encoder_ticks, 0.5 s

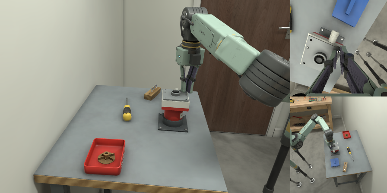R joints -40 105 69 118 67 100 -8, 584 -147 139, 0 1 -100, -97 -26 0, 8. Torso joints 584. Base. Camera 820 630 473, -10 -90 -43, -100 9 4
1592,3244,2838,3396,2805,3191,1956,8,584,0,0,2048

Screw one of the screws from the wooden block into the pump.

1599,3245,2846,3384,2812,3189,2754,5,584,0,0,2048
